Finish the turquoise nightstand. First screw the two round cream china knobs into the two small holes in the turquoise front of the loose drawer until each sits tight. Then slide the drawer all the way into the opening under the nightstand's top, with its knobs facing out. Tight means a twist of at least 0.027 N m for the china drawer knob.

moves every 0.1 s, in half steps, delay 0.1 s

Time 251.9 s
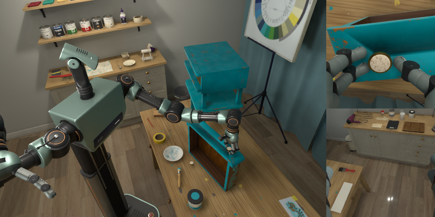C538 R409615308550550429417504444126t500425646i512574647m488574647e331648339 L575748458500600500464499593036t500527645i512472646m488476646e501697487

Lm500496500
Lm500499501
hold
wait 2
L497468504t500509500i500491500m500492500
L497444504t500510500i500489500m500490500
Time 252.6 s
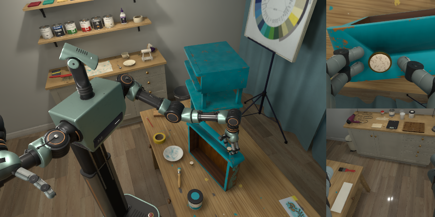C538 R409615308550550429417504444126t500425646i512574647m488574647e331648339 L575748458500600501464499593045t500532645i512470646m488469647e501697487

L492452498497492495500i500491500
L483480491496484491500
L476494487492476486500
L472496486491472482500
L469498490489470482500
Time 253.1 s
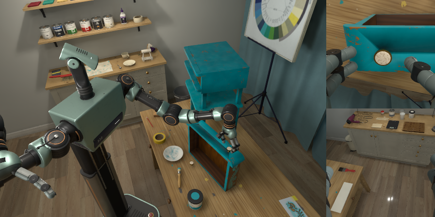C538 R409615308550550429417504444126t500425646i512574647m488574647e331648339 L572740456508600497452507587064t500541645i512460646m488460647e498703488

L467500494489470482500
L464502495487470481500
L464506497485470483500
L464508499485472483500
L463512503485472483500
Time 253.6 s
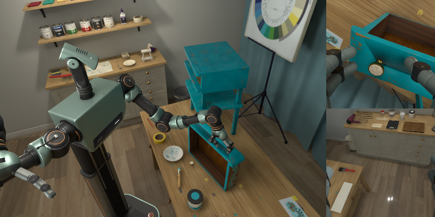C538 R409615308550550429417504444126t500425646i512574647m488574647e331648339 L563740453527596490433526569064t500541645i512460646m488460647e486719491

L460516505485472483500
L462518507483472484500
L461520511481472484500
L461520515481472484500
L460522519481472484500
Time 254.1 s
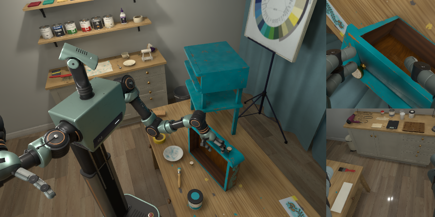C538 R409615308550550429417504444126t500425646i512574647m488574647e331648339 L554745454544588485423546545064t500541645i512460646m488460647e469731496

L460522519481472484500
L459522521480472486500
L459522523478472486500
L458522527478474488500
L457524531478474488500
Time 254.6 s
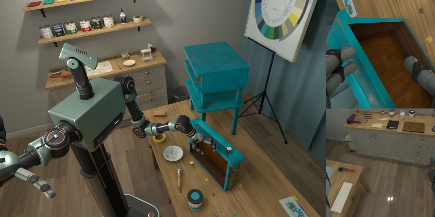C538 R409615308550550429417504444126t500425646i512574647m488574647e331648339 L544751459560578483423562514064t500541645i512460646m488460647e448740502

L459524533478472488500
L459526535476472487500
L461528535476472489500
L461530535475472491500
L465532536475474491500
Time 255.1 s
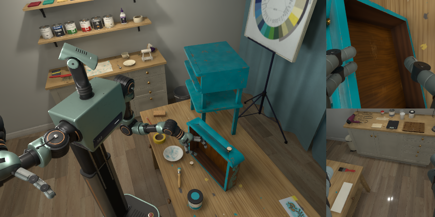C538 R409615308550550429417504444126t500425646i512574647m488574647e331648339 L533758468572568485430569481064t500541645i512460646m488460647e426741511

L466536538477474492500
L468538539477474494500
L469542537475472493500
L473544534474472495500
L474548532474474497500
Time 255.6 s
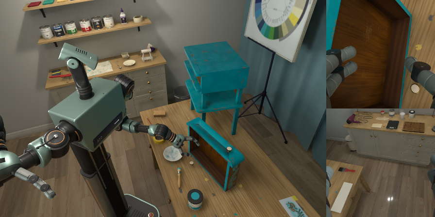C538 R409615308550550429417504444126t500425646i512574647m488574647e331648339 L525767477579560489443566451064t500541645i512460646m488460647e409737519

L476550530474474499500
L476552528472474499500
L479552523471474501500
L480552521471474503500
L482554519471476503500
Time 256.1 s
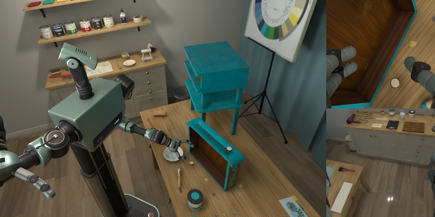C538 R409615308550550429417504444126t500425646i512574647m488574647e331648339 L519781483582557493459550424064t500541645i512460646m488460647e402734523

L484556519473476505500
L486556520470476507500
L488554518470476507500
L491554517472478507500
L491554517472478507500
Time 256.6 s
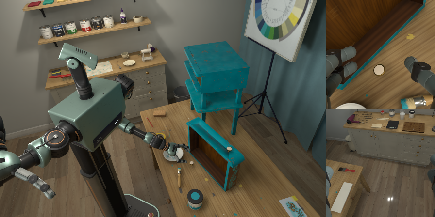C538 R409615308550550429417504444126t500425646i512574647m488574647e331648339 L515796488580560496476526407064t500541645i512460646m488460647e402734525

L491554517472478509500
L491552517472478509500
L493542513476482508500
L496532509483486505500
L497516506491492502500
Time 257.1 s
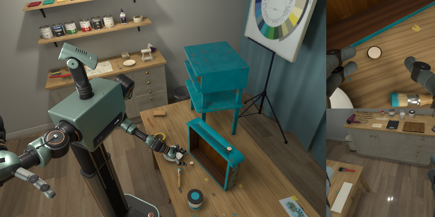C538 R409615308550550429417504444126t500425646i512574647m488574647e331648339 L513809491577564496493502400064t500541645i512460646m488460647e406735527

L497504504
hold
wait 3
L502500500
hold
L502500500
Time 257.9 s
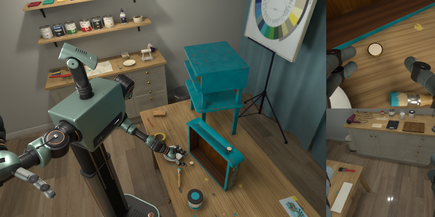C538 R409615308550550429417504444126t500425646i512574647m488574647e331648339 L513810491577564496495500400064t500541645i512460646m488460647e406735527

hold
hold
hold
L507510505t500499500i500501500m500501500
L515522509t500495500i500504500m500504500
L524530511t500497500i500503500m500503500
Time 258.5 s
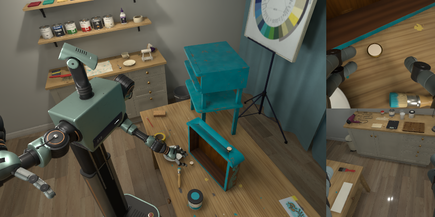C538 R409615308550550429417504444126t500425646i512574647m488574647e331648339 L513811491577564496495500400064t500541645i512460646m488460647e407735527

L528534512t500497500
L531536510t500493499i500506499m500506499
L529536506t500498500i500502500m500502500
L526526503t500494500i500505500m500505500
L520516502t500502501i500499501m500499501
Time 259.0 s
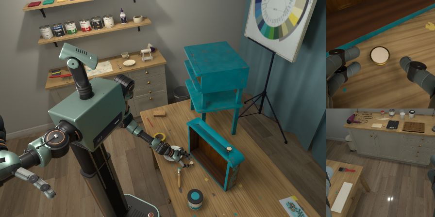C538 R409615308550550429417504444126t500425646i512574647m488574647e331648339 L520820493577564496495500400052t500534645i512465646m488465646e417738525

L510508502m500499500
L502502502
Lt500502500i500499500
hold
Lt500495500i500505500m500504500
